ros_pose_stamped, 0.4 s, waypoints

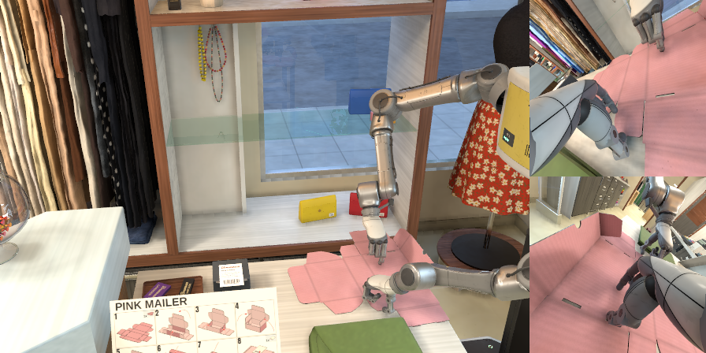R 482 -136 17, 0 2 -100, 4 100 2, 29, tips 13 19 134, 16 81 134, 7 47 78, -11 44 70. L 565 101 9, 8 -9 -99, -58 81 -12, 26, tips 14 -19 124, 18 -76 123, 7 -47 80, -11 -43 71. Base. Camera 1058 1335 1118, -11 -89 -45, -99 13 -3
right_pose: {position: {x: 0.4823, y: -0.1355, z: 0.0165}, orientation: {x: 0.019, y: 1.000, z: 0.012, w: 0.001}}
right_gripper: {position: 0.0290}
right_thumb: {thumb_x: 0.0134, thumb_y: 0.0188, thumb_z: 0.1341}
right_index: {index_x: 0.0162, index_y: 0.0808, index_z: 0.1337}
right_middle: {middle_x: 0.0069, middle_y: 0.0472, middle_z: 0.0782}
right_ring: {ring_x: -0.0108, ring_y: 0.0439, ring_z: 0.0702}
left_pose: {position: {x: 0.5649, y: 0.1013, z: 0.0087}, orientation: {x: -0.304, y: 0.951, z: -0.055, w: 0.022}}
left_gripper: {position: 0.0261}
left_thumb: {thumb_x: 0.0144, thumb_y: -0.0194, thumb_z: 0.1236}
left_index: {index_x: 0.0175, index_y: -0.0762, index_z: 0.1232}
left_middle: {middle_x: 0.0069, middle_y: -0.0472, middle_z: 0.0803}
left_ring: {ring_x: -0.0107, ring_y: -0.0435, ring_z: 0.0715}
base: {forward: 0.0000, left: 0.0000, turn_left: 0.000}

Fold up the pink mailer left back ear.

right_pose: {position: {x: 0.4798, y: -0.1347, z: 0.0023}, orientation: {x: 0.016, y: 1.000, z: 0.011, w: -0.001}}
right_gripper: {position: 0.0140}
right_thumb: {thumb_x: 0.0141, thumb_y: 0.0270, thumb_z: 0.1334}
right_index: {index_x: 0.0161, index_y: 0.0875, index_z: 0.1351}
right_middle: {middle_x: 0.0069, middle_y: 0.0472, middle_z: 0.0779}
right_ring: {ring_x: -0.0107, ring_y: 0.0439, ring_z: 0.0698}
left_pose: {position: {x: 0.5636, y: 0.0938, z: 0.0295}, orientation: {x: -0.288, y: 0.955, z: -0.070, w: 0.022}}
left_gripper: {position: 0.0111}
left_thumb: {thumb_x: 0.0164, thumb_y: -0.0316, thumb_z: 0.1210}
left_index: {index_x: 0.0173, index_y: -0.0764, index_z: 0.1231}
left_middle: {middle_x: 0.0069, middle_y: -0.0472, middle_z: 0.0797}
left_ring: {ring_x: -0.0107, ring_y: -0.0434, ring_z: 0.0708}
base: {forward: 0.0000, left: -0.0001, turn_left: 0.000}
